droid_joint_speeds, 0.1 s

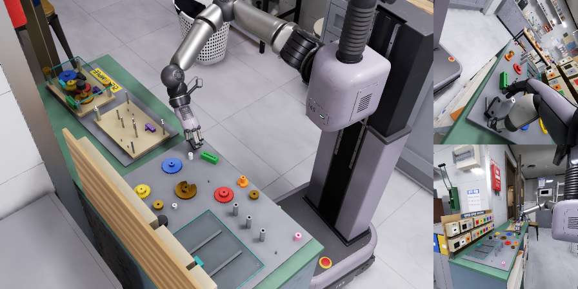R joints 124 74 41 108 -49 -55 -73, 413 -211 40, 0 0 -100, 8 100 0, 53, tips 12 7 105, 20 72 105, 5 72 105, -8 34 55. Torso joints 657. Base. Camera 845 648 1054, -35 -58 -74, -85 52 0

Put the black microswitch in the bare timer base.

[-0.07, -0.03, -0.03, -0.02, 0.02, 0.09, -0.06, 0.45, 0.000, 0.000, 0.000, 0.000, -0.010, 0.000, 0.000, -0.010, 0.000, 0.000, 0.000, 0.000, 0.000, 0.000, 0.000, 0.00]
